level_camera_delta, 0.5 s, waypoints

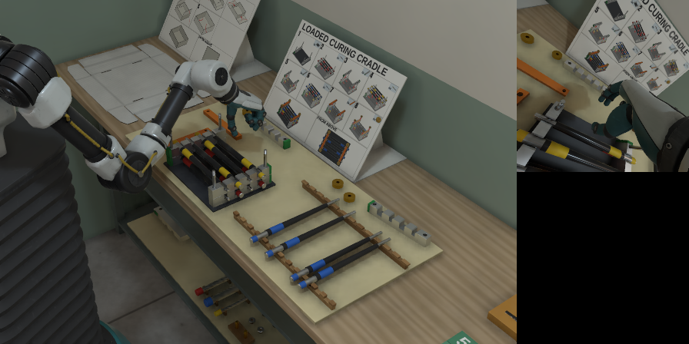R -42 1034 1605, -1 100 0, 82 1 57, 44, tips 15 18 125, 23 77 126, 6 77 125, -10 40 66, -21 40 59. Base. Camera 1138, 0 59 81, 100 0 0

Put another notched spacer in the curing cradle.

R564527602500499499487t500506499i500494499m500494499r500500500l500499500 B500500500
